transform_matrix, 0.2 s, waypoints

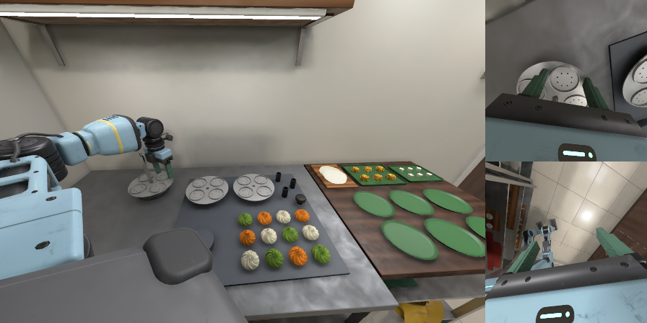R 314 -386 1153, 0 0 -100, 0 -100 0, 110. L 302 727 898, 0 -1 -100, 34 -94 1, 68. Base. Head 49 32. Camera 181 68 1312, 56 64 -52, 75 -66 0
right matrix: 1.000 0.001 0.000 0.314 0.001 -1.000 0.000 -0.386 0.000 0.000 -1.000 1.153; gripper: 0.110
left matrix: 0.940 0.341 -0.001 0.302 0.341 -0.940 -0.006 0.727 -0.003 0.006 -1.000 0.898; gripper: 0.068
base: 0.000 0.000 0.000
head: 0.851 0.551

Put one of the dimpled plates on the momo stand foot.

left matrix: 0.940 0.342 -0.001 0.310 0.342 -0.940 -0.007 0.711 -0.004 0.006 -1.000 0.911; gripper: 0.056
